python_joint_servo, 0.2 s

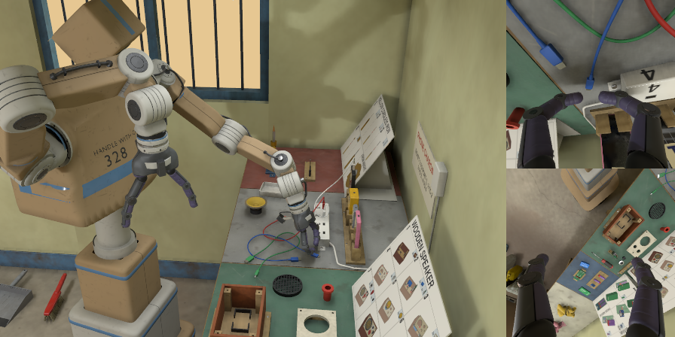R joints 145 31 -115 107 -84 45 108, 342 -260 1251, 0 0 -100, 64 77 0, 126, tips 0 -74 146, 0 74 147. L joints 43 18 -37 50 -41 -48 -25, 549 274 827, 38 -1 -93, 1 100 0, 21, tips 0 19 130, 0 -18 131. Torso joints 613. Base. Camera 858 -1056 1854, -32 82 -48, 93 36 -1
right.servo_j([2.527, 0.548, -2.014, 1.868, -1.462, 0.778, 1.876])
right.gripper.move(0.126)
right.move_thumb(0.000, -0.074, 0.146)
right.move_index(0.000, 0.074, 0.147)
left.servo_j([0.743, 0.313, -0.642, 0.870, -0.723, -0.841, -0.437])
left.gripper.move(0.021)
left.move_thumb(0.000, 0.019, 0.130)
left.move_index(0.000, -0.018, 0.131)
torso.move(0.613)
base.move(0.000, 0.000, 0.000)

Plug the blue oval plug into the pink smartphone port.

left.servo_j([0.733, 0.279, -0.647, 0.847, -0.642, -0.888, -0.379])
left.move_index(0.000, -0.019, 0.131)
